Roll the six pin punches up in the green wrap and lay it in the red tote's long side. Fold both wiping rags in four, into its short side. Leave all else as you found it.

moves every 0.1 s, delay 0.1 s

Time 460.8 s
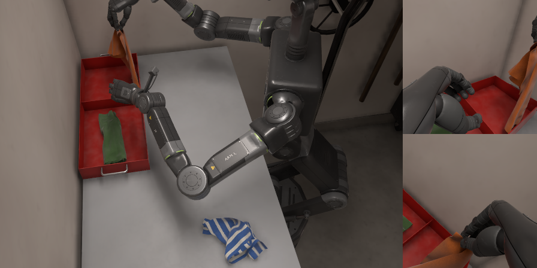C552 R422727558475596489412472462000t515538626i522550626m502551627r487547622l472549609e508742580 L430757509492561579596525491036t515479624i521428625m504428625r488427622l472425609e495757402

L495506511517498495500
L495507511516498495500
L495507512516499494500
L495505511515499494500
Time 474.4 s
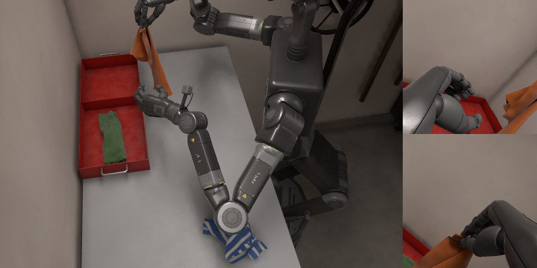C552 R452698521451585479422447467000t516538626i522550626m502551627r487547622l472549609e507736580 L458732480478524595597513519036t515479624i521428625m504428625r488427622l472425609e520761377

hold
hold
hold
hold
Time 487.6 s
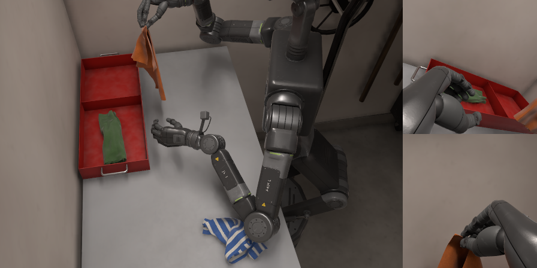C552 R454697520451557434419442510000t516538626i522550626m503551627r487547622l472549609e513752585 L465769474459534584591516538029t515475625i521431625m504431625r488430622l472428609e547783380

hold
hold
hold
hold
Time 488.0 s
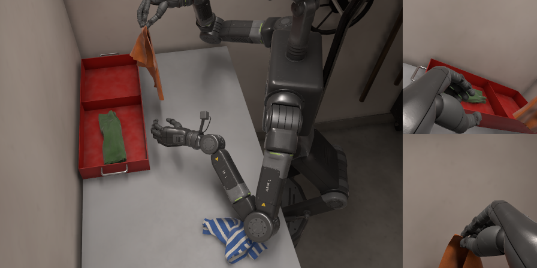C552 R454697520451557434419442510000t516538626i522550626m503551627r487547622l472549609e513752585 L465769474459534584591516538029t515475625i521431625m504431625r488430622l472428609e547783380

hold
hold
hold
hold
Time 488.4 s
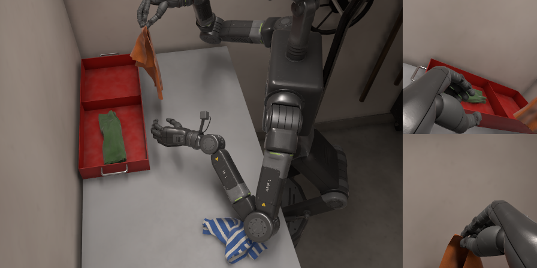C552 R454697520451557434419442510000t516538626i522550626m503551627r487547622l472549609e513752585 L465769474459534584591516538029t515475625i521431625m504431625r488430622l472428609e547783380

hold
hold
hold
hold
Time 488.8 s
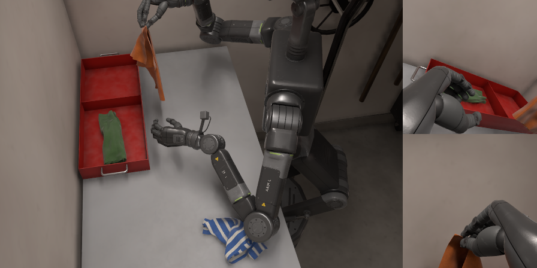C552 R454697520451557434419442510000t516538626i522550626m503551627r487547622l472549609e513752585 L465769474459534584591516538029t515475625i521431625m504431625r488430622l472428609e547783380

hold
hold
hold
hold
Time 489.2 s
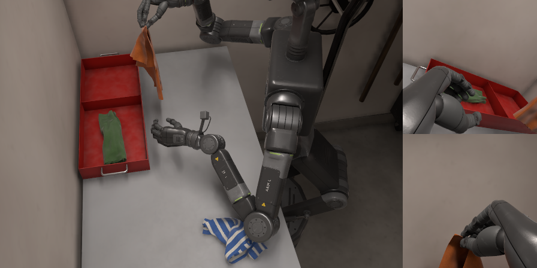C552 R454697520451557434419442510000t516538626i522550626m503551627r487547622l472549609e513752585 L465769474459534584591516538029t515475625i521431625m504431625r488430622l472428609e547783380

hold
hold
hold
hold
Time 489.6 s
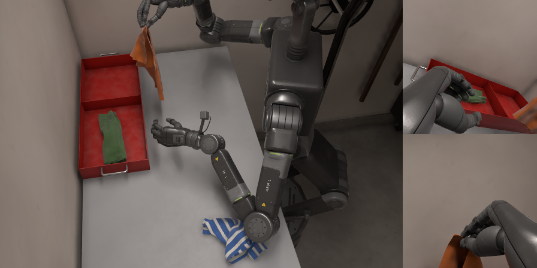C552 R454697520451557434419442510000t516538626i522550626m503551627r487547622l472549609e513752585 L465769474459534584591516538029t515475625i521431625m504431625r488430622l472428609e547783380

hold
hold
hold
hold
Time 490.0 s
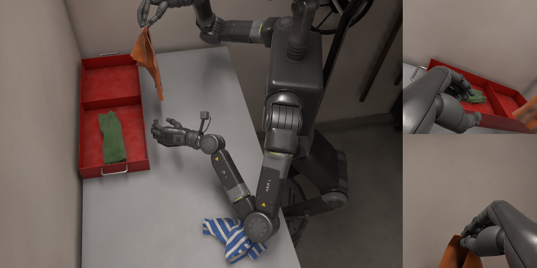C552 R454697520451557434419442510000t516538626i522550626m503551627r487547622l472549609e513752585 L465769474459534584591516538029t515475625i521431625m504431625r488430622l472428609e547783380

hold
hold
hold
hold
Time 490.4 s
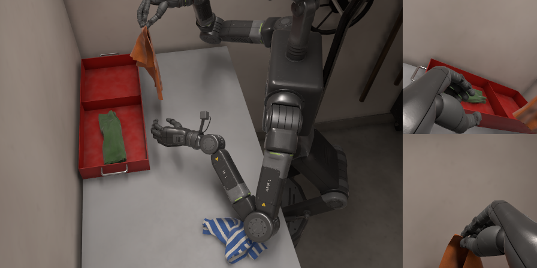C552 R454697520451557434419442510000t516538626i522550626m503551627r487547622l472549609e513752585 L465769474459534584591516538029t515475625i521431625m504431625r488430622l472428609e547783380

hold
hold
hold
hold
hold
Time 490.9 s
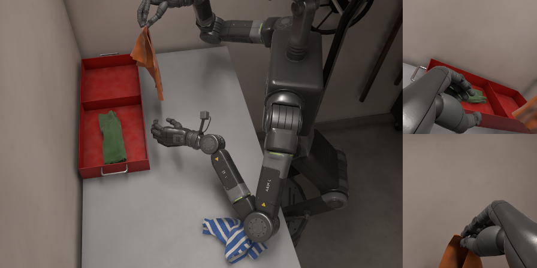C552 R454697520451557434419442510000t516538626i522550626m503551627r487547622l472549609e513752585 L465769474459534584591516538029t515475625i521431625m504431625r488430622l472428609e547783380

hold
hold
hold
hold
hold
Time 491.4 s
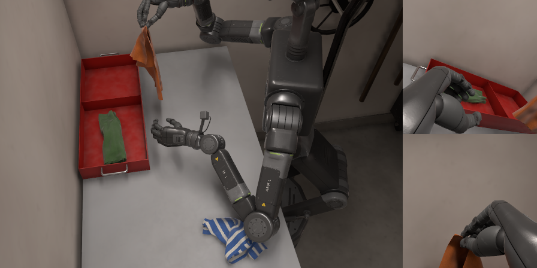C552 R454697520451557434419442510000t516538626i522550626m503551627r487547622l472549609e513752585 L465769474459534584591516538029t515475625i521431625m504431625r488430622l472428609e547783380

hold
hold
hold
hold
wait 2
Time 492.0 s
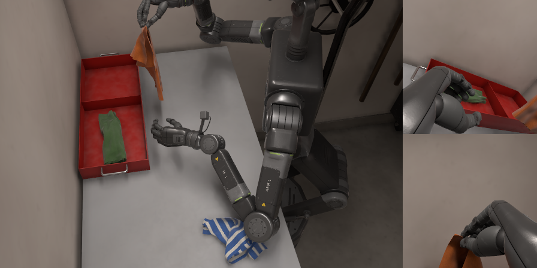C552 R454697520451557434419442510000t516538626i522550626m503551627r487547622l472549609e513752585 L465769474459534584591516538029t515475625i521431625m504431625r488430622l472428609e547783380

hold
hold
hold
hold
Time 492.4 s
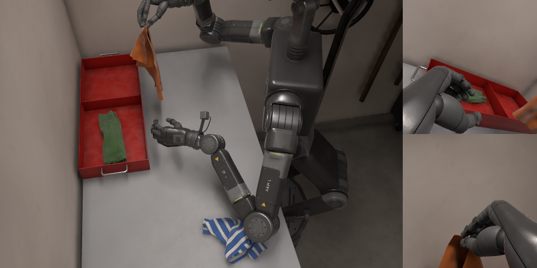C552 R454697520451557434419442510000t516538626i522550626m503551627r487547622l472549609e513752585 L465769474459534584591516538029t515475625i521431625m504431625r488430622l472428609e547783380

hold
hold
hold
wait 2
Le497495496
